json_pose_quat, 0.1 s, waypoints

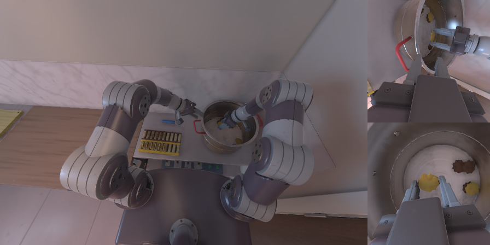R 467 -193 935, 16 38 -91, 86 -50 -5, 45. L 443 -39 1043, 12 -73 -67, -23 -68 70, 32. Base. Camera 13 5 1618, 55 5 -84, 9 -100 0
{"right": {"position": [0.467, -0.193, 0.935], "rotation": [0.128, -0.850, -0.483, -0.168], "gripper": 0.045}, "left": {"position": [0.443, -0.039, 1.043], "rotation": [0.393, 0.910, -0.082, 0.099], "gripper": 0.032}, "base": [0.000, 0.000, 0.000]}

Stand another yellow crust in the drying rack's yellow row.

{"right": {"position": [0.448, -0.142, 1.004], "rotation": [0.160, -0.724, -0.602, -0.297], "gripper": 0.042}, "left": {"position": [0.444, -0.081, 1.038], "rotation": [0.396, 0.909, -0.082, 0.100]}, "base": [0.001, 0.001, 0.000]}
